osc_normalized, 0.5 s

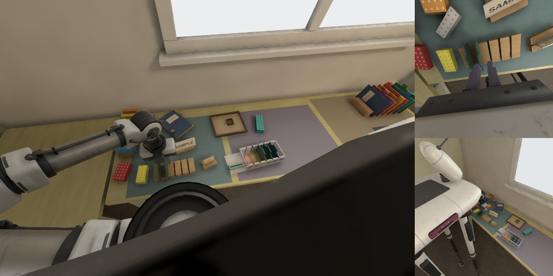R 531 43 106, 0 0 -100, -14 -99 0, 17. Base. Head -20 56. Camera 236 -24 651, 52 -19 -83, -35 -94 0

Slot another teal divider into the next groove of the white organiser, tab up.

[0.011, 0.053, -0.084, 0.000, 0.000, 0.000, 0.69, 0.000, 0.000, 0.000, 0.000, 0.000]
